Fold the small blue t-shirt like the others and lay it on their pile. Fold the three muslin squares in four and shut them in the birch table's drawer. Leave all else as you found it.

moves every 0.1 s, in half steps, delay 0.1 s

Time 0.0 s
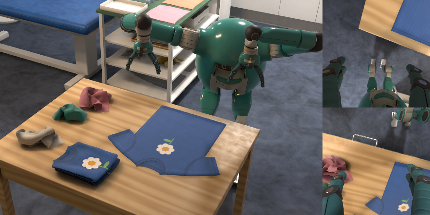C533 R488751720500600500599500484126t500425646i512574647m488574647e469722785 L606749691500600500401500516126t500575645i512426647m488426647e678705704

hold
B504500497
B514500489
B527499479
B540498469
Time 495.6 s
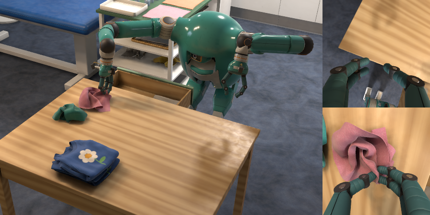C533 R441784721492598484537517591000t500493640i512510644m488508643e443740803 L591760684481591462402486514030t500524645i512477647m488477647e673719724

Rt500504500i500495499m500496500
Rt500505499i500494498m500496499
Rt500506498i500493498m500495499
hold
Rt500506498i500493498
Rt500507498m500494498
Ri500493497
Rt500508497i500492497m500493498
Rm500493497
R500494500i500491497m500492497 L500500500502498502500
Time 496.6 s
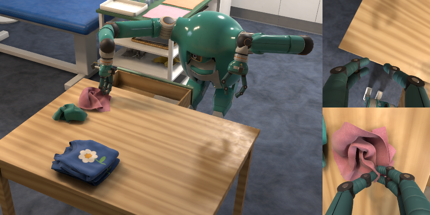C533 R441784721492598484537517591000t500494643i512508645m488507645e443740803 L591760684481591462402486514030t500524645i512477647m488477647e673719724

R500480498t500508496 L498498498505494508500
R500460498t500509496 L496498496509490513500t500501500i500499500m500499500
R502442498498500500500 L496498494514486519500
R502434498 L493496493516484523500t500502500i500498500m500498500
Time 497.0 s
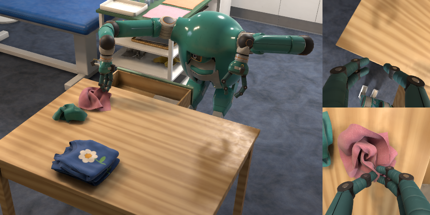C533 R441777721492598484537518591000t500494643i512508645m488506645e444737802 L590760683475591467403476507031t500524645i512477647m488477647e674719725

R502432498498500502500 L493496493516482525500m500499500
R504432496m500492497 L492498495518482525500m500499500
R504434496 L492498495518482525500m500499500
R504434498498500500500i500491497 L489498493516482525500t500501500i500499500
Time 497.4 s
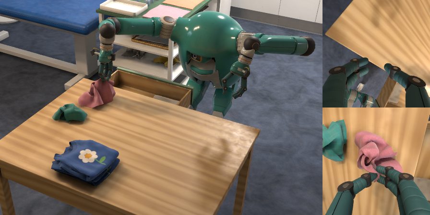C533 R442762720491598483536519591000t500494643i512507645m488506645e446732799 L588759682463589474409459490034t500526645i512475647m488475647e677721726

R504434498i500491496 L489498493516482525500m500499500
R506434497498500502500m500491496 L489498493518484525500t500501500i500499500m500499500
R508434497496500502500t500510495e514466495 L489500491520484522500t500501500m500499500
R508434497494500501500e514464495 L489502491522486522500t500501500i500499500m500499500
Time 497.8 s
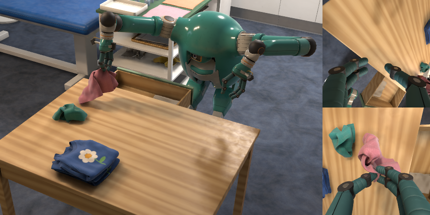C533 R443748720491598481536521591000t500494643i512507645m488506645e449725797 L585759680450584480420446472036t500527645i512474647m488474647e679722727

R510432497492500501500e514460499 L487500491522488522500m500499500
R514432495492500501500e516460501 L487502489524488522500t500501500i500499500m500499500
R516430495492500501500e518464498 L487502489524488520500i500499500m500499500
R520434494492500501500e520462494 L487502491524488520500t500501500i500499500m500499500
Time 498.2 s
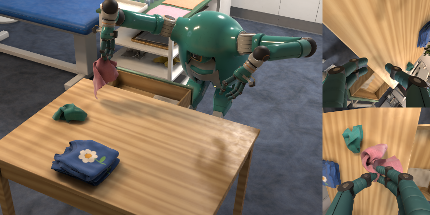C533 R446733719491596475536527589000t500494643i512507645m488506645e452716796 L582759679438578489433441456038t500528645i512473647m488473647e679723727

R522434494492500501500e522458498 L485502491524488522500i500499500m500499500
R523434492490500501500e524458494 L485502489524488522500t500501500i500499500m500499500
R525436492490500501500 L483500489524488522500
R525440492492500501500 L483502491524488522500t500501500i500499500m500499500
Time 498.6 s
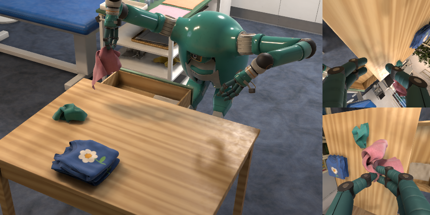C533 R451719717490594469536533587000t500494643i512507645m488506645e457708795 L578759677427568497447441439040t500529645i512472647m488472647e678724726

R527444492492500499500 L483502493524488522500
R531448491492498499500 L483502493524490520500t500501500i500499500m500499500
R531450489490498501500 L483502493524492520500
R533454489490500501500 L481502494526496518500t500501500i500499500m500499500
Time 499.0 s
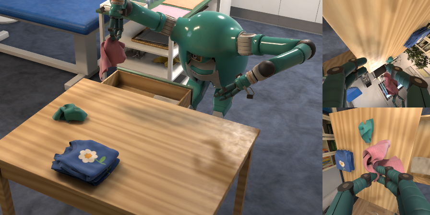C533 R457708715491592463535538585000t500494643i512507645m488506645e462703793 L574759675417556502461445426041t500530645i512472647m488472647e677725725

R537456487490500499500 L482504496526500518500
R541458486490500497500 L480502496526502518500
R547460484488498499500 L480504498526502518500
R551460484488498499500 L478504498527502516500t500501500i500499500m500499500e478502482
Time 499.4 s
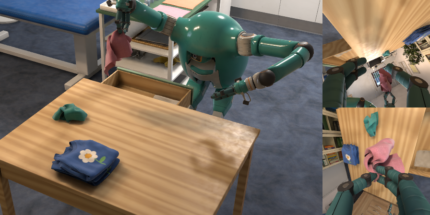C533 R466698712492589455535544582000t500494643i512507645m488506645e467698791 L570759675411543512467456416042t500530645i512471647m488471647e674727721

R557462481490500499500 L476506500527502516500
R560464479490500497500 L474504500526504518500
R564466478488498497500 L476508500526502518500
R566466478488498499500 L474506502525502516500
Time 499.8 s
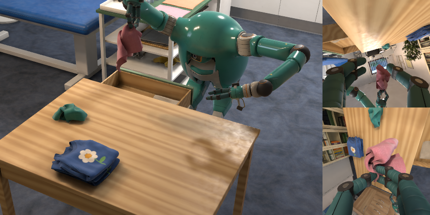C533 R479690707494585448536550579000t500494643i512507645m488506645e474694788 L565760675407529521470470410044t500531645i512470647m488470647e668729716

R568468478490500499500 L472506504525502516500
R572472476490500497500 L474506504528502518500t500501500i500499500m500499500
R574474474488498497500 L472508504528502518500
R566478476490498499500 L474508504523502516500
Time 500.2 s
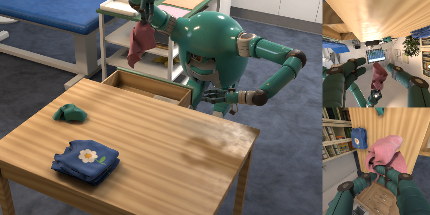C533 R494684702496581442536556575000t500494643i512507645m488506645e482691785 L559761676404512527471485405045t500532645i512470647m488470647e664734712

R553484481492500499500 L480506504517502513500
R535490489 L488504501511502507500
L494502501
hold
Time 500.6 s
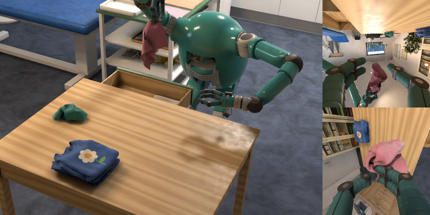C533 R502681699496579439536558573000t500494643i512507645m488506645e487689783 L556762676404503529471491405045t500532645i512470647m488470647e661737710

hold
R500500500
hold
L502500502
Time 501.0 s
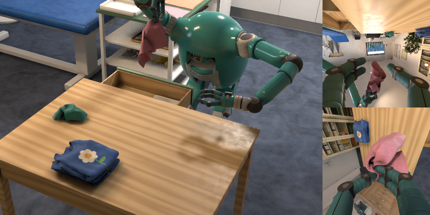C533 R502681699496579439536558573000t500494643i512507645m488506645e487689783 L556762676404504529471491405045t500532645i512470647m488470647e661737710

hold
hold
L500500500
hold
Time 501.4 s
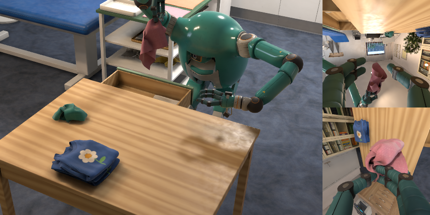C533 R502681699496579439536558573000t500494643i512507645m488506645e487689783 L556762676404504529471491405045t500532645i512470647m488470647e661736710

hold
hold
hold
hold
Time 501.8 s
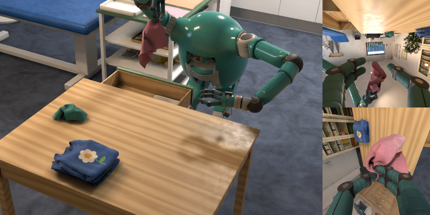C533 R502681699496579439536558573000t500494643i512507645m488506645e487689783 L556762676404504529471491405045t500532645i512470647m488470647e661736710

hold
hold
hold
hold
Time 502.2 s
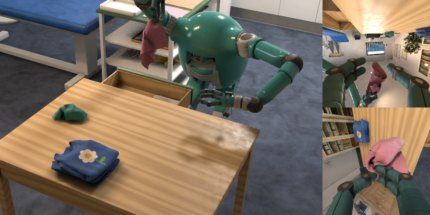C533 R502681699496579439536558573000t500494643i512507645m488506645e487689783 L556762676404504529471491405045t500532645i512470647m488470647e661736710

hold
hold
hold
hold
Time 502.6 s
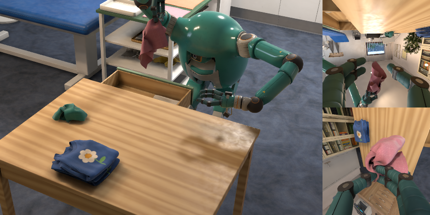C533 R502681699496579439536558573000t500494643i512507645m488506645e487689783 L556762676404504529471491405045t500532645i512470647m488470647e661736710

hold
hold
hold
hold
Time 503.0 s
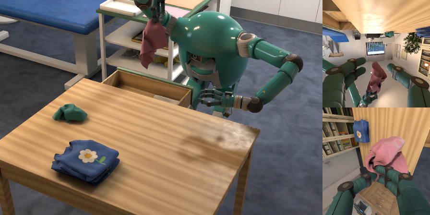C533 R502681699496579439536558573000t500494643i512507645m488506645e487689783 L556762676404504529471491405045t500532645i512470647m488470647e661736710

hold
hold
hold
R500502500500494502500 L498498500502500502500
R500502502500488504500 L496496502504500504500
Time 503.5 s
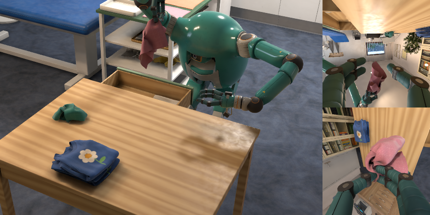C533 R502681699496579439536558573000t500494643i512507645m488506645e487689783 L556762676404504529471491405045t500532645i512470647m488470647e661736710

R500502504500484504500 L494492504506500503500
R501504506500480504500 L492490505506500505500
R501504506501476506500 L490490505506498505500
R501504506501476506500 L491490507508498505500
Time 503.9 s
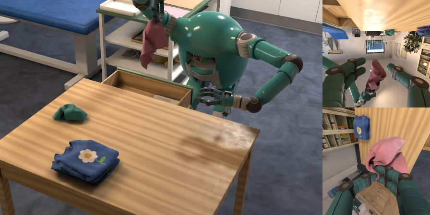C533 R502682700502579439524559577000t500494643i512507645m488506645e484691783 L554760677404499529471494404045t500532645i512470647m488470647e661737710

R501502508501476506500 L493490509508500505500
R501504508501476506500 L493490509509500507500
R501504506501476506500 L491490509509500507500
R501504506501476506500 L489490507508500505500
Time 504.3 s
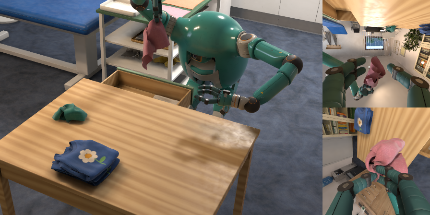C533 R503683702509579440507560580000t500494643i512507645m488506645e482692784 L553758679404493528472499404045t500532645i512470647m488470647e661738710

R501504506501476506500 L489492509506500505500
R501504506501476506500 L491492509506498505500
R501504506500476504500 L491492509508498505500
R501504506500478504500 L491490509508500505500t500499500e494496501
